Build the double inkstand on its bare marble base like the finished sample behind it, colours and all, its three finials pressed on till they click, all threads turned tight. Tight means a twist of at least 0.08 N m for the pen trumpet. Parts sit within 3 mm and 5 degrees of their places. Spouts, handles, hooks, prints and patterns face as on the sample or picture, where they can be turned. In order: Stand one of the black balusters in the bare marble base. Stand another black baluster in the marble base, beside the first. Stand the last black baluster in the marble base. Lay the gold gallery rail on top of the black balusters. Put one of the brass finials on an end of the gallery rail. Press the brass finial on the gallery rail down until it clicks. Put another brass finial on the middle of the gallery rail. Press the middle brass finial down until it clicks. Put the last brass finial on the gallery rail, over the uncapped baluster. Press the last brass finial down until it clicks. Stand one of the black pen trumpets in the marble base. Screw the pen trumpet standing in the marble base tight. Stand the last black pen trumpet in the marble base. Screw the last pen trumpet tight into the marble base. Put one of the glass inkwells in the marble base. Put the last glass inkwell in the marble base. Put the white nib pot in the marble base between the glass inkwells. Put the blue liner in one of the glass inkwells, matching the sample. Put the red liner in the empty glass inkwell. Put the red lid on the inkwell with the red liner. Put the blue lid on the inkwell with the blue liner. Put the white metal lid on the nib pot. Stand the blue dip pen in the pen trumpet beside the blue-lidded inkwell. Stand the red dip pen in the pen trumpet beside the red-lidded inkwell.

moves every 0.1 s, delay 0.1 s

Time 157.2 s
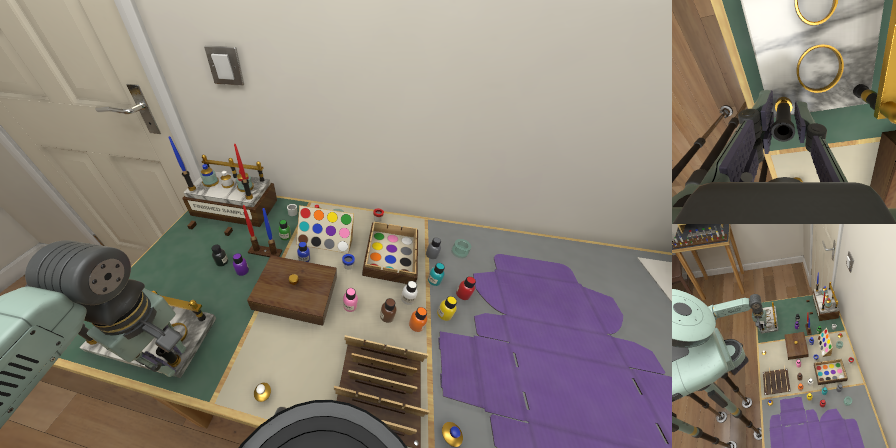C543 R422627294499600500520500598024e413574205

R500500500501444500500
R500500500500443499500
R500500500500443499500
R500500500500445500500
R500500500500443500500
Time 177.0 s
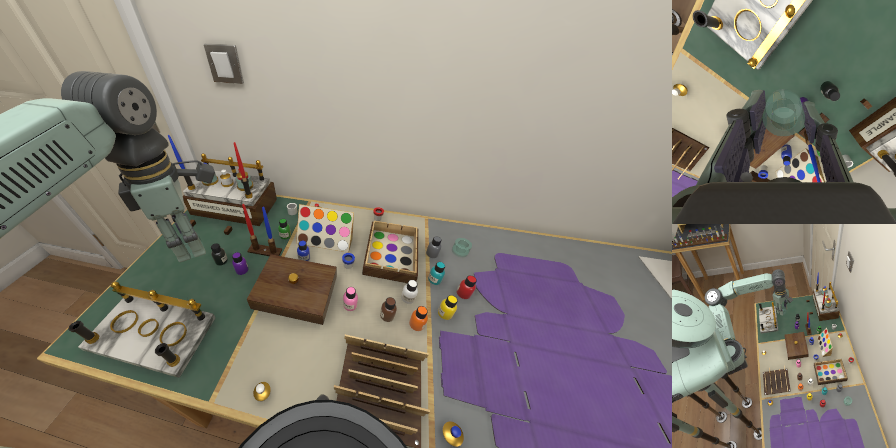C543 R423592329500600500449500586040e411548240

R450511478500488500500
R452516479500488500500
R455520481499489501500
R459528482499491501500e500507485
R464535484500492501500e499510486
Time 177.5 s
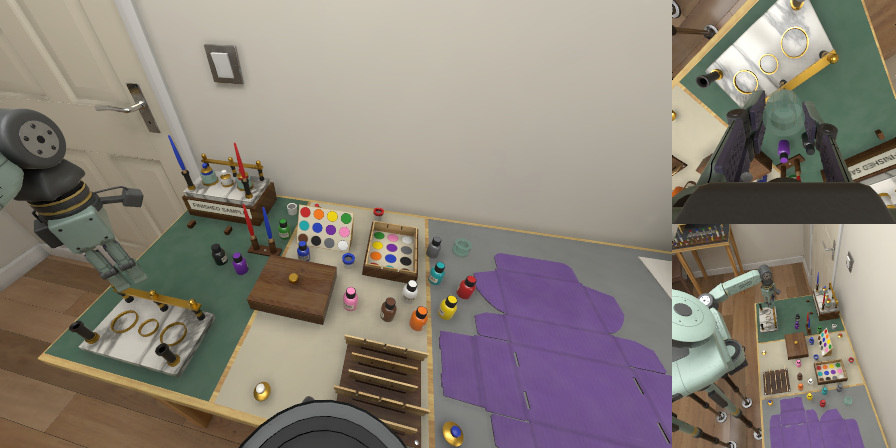C543 R396602318500600500432501573040e410553229

R473540488501494501500e497516489
R484542493
R493534497500499500500
R498523499
R500511500
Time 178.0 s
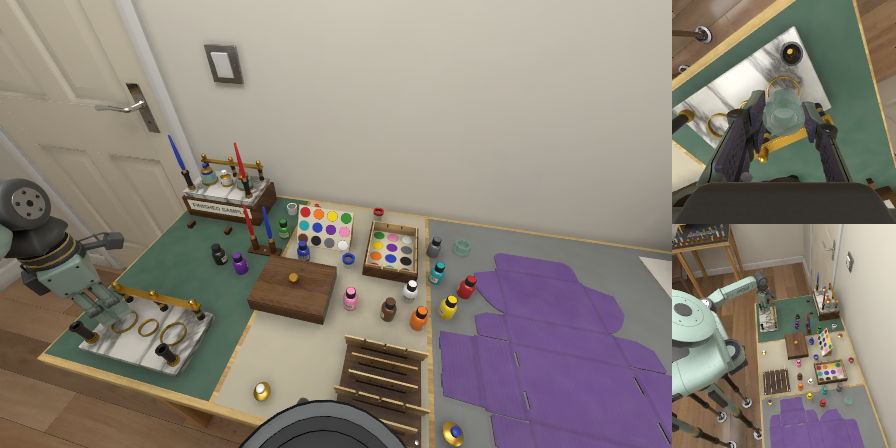C543 R388621314500600500428500569040e408562226

hold
hold
hold
hold
R500504500
R499508499
